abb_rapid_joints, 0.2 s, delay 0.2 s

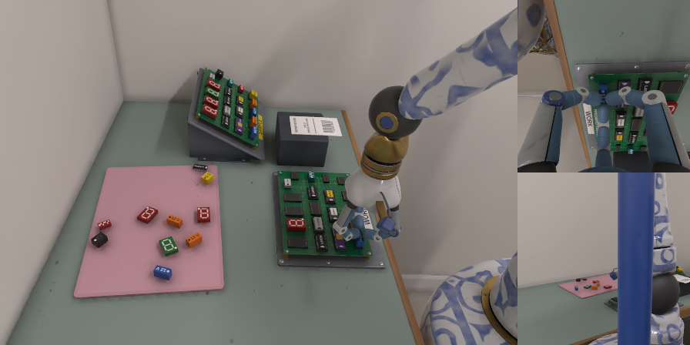R joints -3 6 -33 136 5 39 -3, 318 -142 45, 0 0 -100, 86 -51 0, 8, tips 0 -12 132, 11 6 133, -11 6 133. Torso joints 483. Base. Camera 526 374 594, -3 -78 -63, -100 -1 6
MoveAbsJ [-2.9,5.7,-33.0,136.5,5.0,39.1,-3.3], vmax, fine, tool0;
g_MoveTo 8.4;
Set_thumb [0.0,-11.9,132.5];
Set_index [10.5,5.9,132.7];
Set_middle [-11.1,6.1,132.7];
Set_torso [483.4];
Set_base [0.0,0.0,0.0];

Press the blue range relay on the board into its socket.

MoveAbsJ [-2.8,6.0,-32.9,136.6,5.3,38.7,-3.6], vmax, fine, tool0;
g_MoveTo 1.2;
Set_thumb [0.0,-9.1,131.3];
Set_index [7.1,3.9,130.7];
Set_middle [-7.6,4.1,130.7];
Set_base [-0.1,0.0,0.0];
